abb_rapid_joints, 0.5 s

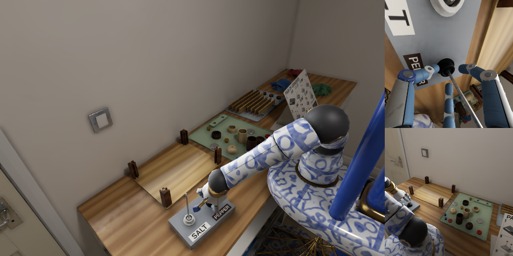R joints -100 46 -43 106 4 42 98, 328 352 68, 36 -27 -89, 72 -52 45, 44, tips 0 -30 147, 26 15 147, -26 15 146. Torso joints 574. Base. Camera -47 794 812, 59 -58 -56, -72 -69 -6
MoveAbsJ [-99.6,45.8,-43.0,106.4,4.5,42.4,97.6], vmax, fine, tool0;
g_MoveTo 44.2;
Set_thumb [0.0,-30.3,146.6];
Set_index [25.9,15.4,146.5];
Set_middle [-25.7,15.3,146.4];
Set_torso [573.6];
Set_base [0.0,0.0,0.0];

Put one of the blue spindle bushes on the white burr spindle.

MoveAbsJ [-98.0,34.9,-45.2,105.4,5.6,50.1,90.7], vmax, fine, tool0;
g_MoveTo 33.2;
Set_thumb [0.0,-23.2,146.7];
Set_index [20.9,12.0,146.5];
Set_middle [-20.6,12.0,146.4];
Set_base [0.1,0.0,0.0];
